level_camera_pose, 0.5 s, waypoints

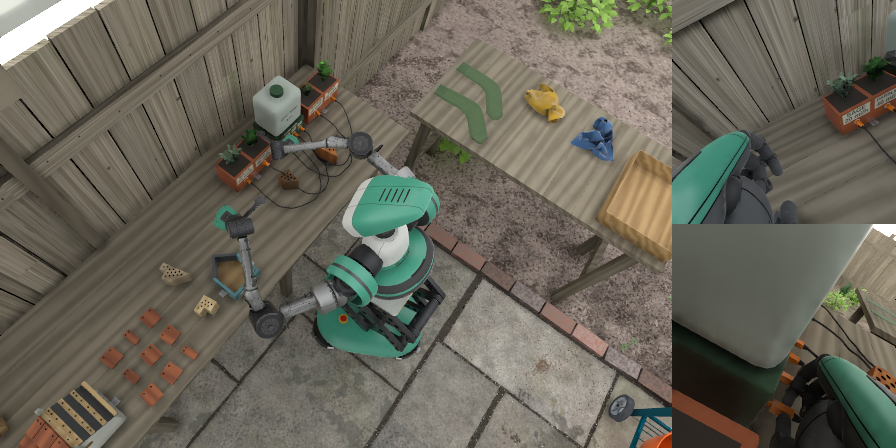R -89 1646 1118, -12 98 18, 60 -8 80, 1, tips 18 36 105, 18 58 109, 7 45 63, -10 43 56, -22 42 51. L -228 1372 635, 15 97 18, 79 -1 -61, 17, tips 17 -25 106, 17 -70 108, 6 -43 74, -10 -40 66, -22 -39 60. Base. Camera 1678, 7 91 42, 100 -8 0
R478912529488598518560492580001t500500500i500500500m500500500r500500500l500500500 L443843409515597518579499439017t500500500i500500500m500500500r500500500l500500500 B500500500

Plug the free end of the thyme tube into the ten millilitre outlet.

R476912531488598518560493580000t503525483i507472475m500499501r500499500 Lt500501500i500499500l500499500
